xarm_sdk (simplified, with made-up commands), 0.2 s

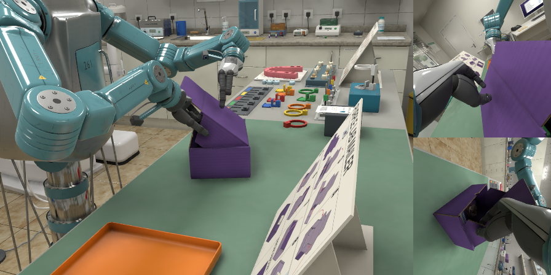R 419 -102 967, 63 0 -78, -1 100 0, 0, tips 12 40 123, 17 53 123, 7 45 63. L 469 6 1012, -17 -34 -93, -2 94 -34, 9, tips 15 -30 124, 16 -65 125, 6 -43 74. Base. Camera 468 -1057 1300, -4 94 -34, 100 3 -5
right.set_servo_cartesian([419.5, -101.7, 966.8, 180.0, 39.1, -179.6])
right.set_gripper_position(0)
right.move_thumb(11.9, 39.8, 122.9)
right.move_index(16.8, 53.4, 123.5)
right.move_middle(6.8, 44.5, 62.7)
left.set_servo_cartesian([469.0, 5.6, 1011.7, -159.8, -9.4, 178.1])
left.set_gripper_position(82)
left.move_thumb(14.8, -29.6, 124.2)
left.move_index(15.7, -64.5, 125.3)
left.move_middle(6.1, -43.3, 73.9)
base.move(0.0, 0.0, 0.0)

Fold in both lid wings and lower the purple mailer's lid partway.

right.set_servo_cartesian([419.6, -101.6, 964.8, 180.0, 38.8, -179.6])
right.move_thumb(11.9, 39.0, 122.6)
right.move_index(16.7, 54.1, 123.3)
right.move_middle(6.7, 44.6, 63.1)
left.set_servo_cartesian([464.0, 9.0, 1004.7, -159.8, -9.5, 178.1])
left.set_gripper_position(81)
left.move_thumb(14.9, -29.9, 124.2)
left.move_index(15.5, -64.3, 125.2)
left.move_middle(5.8, -42.6, 73.4)
base.move(0.1, 0.1, 0.0)
